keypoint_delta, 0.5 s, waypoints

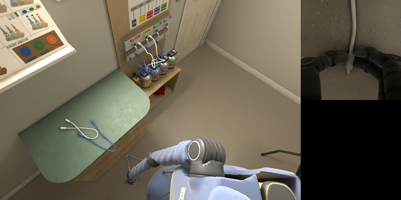R -108 1945 11, 1 100 1, 95 -1 30, 7, tips 0 -17 158, 15 12 160, -15 14 160. Base. Camera 1950, 4 88 48, 100 -5 0

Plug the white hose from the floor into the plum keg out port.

R506427517501500499487501493t500516491i500486493m500485493 B500500500
